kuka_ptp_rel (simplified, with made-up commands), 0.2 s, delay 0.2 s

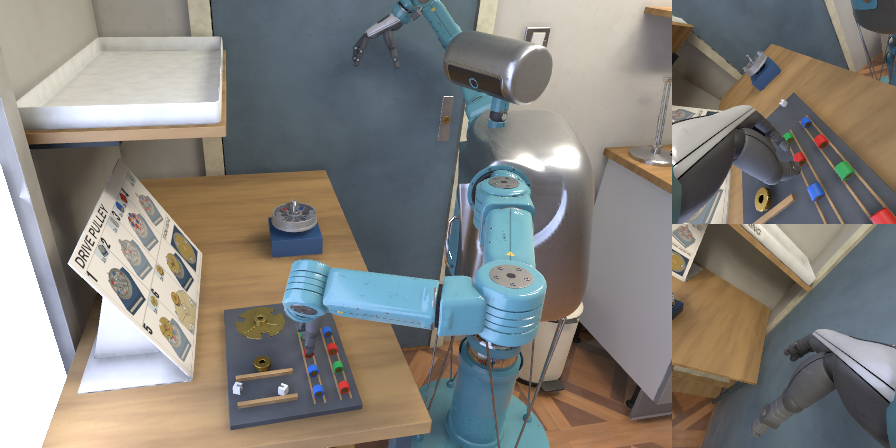R joints 157 68 -93 101 -80 103 -146, 417 -365 383, 0 0 -100, 100 0 0, 96, tips 15 -12 123, 21 106 124, 4 106 125. L joints 96 94 -89 97 124 -70 -69, 405 454 50, 0 0 -100, -42 91 0, 11, tips 15 -28 124, 15 -65 126, 7 -44 75. Torso joints 244. Base. Camera 215 1153 694, 17 -86 -48, -98 -21 2

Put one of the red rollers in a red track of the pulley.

L: PTP_REL {A1 -0.30, A2 -0.13, A3 -0.29, A4 -0.01, A5 0.03, A6 0.54, A7 -0.25}
L: GRIP(3.6)
L: SET_thumb({thumb_x 0.0, thumb_y -3.5, thumb_z 0.0})
L: SET_index({index_x 0.0, index_y 4.6, index_z 0.0})
